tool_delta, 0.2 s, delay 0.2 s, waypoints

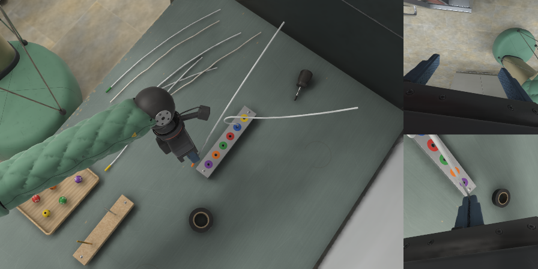R -1 1038 249, 40 87 -29, 39 -44 -81, 2. L -223 814 1036, 0 100 0, -71 0 -71, 110. Camera 1135, 2 96 28, 100 -2 0

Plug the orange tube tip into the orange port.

R513495502500516532498 L500500500500500500500
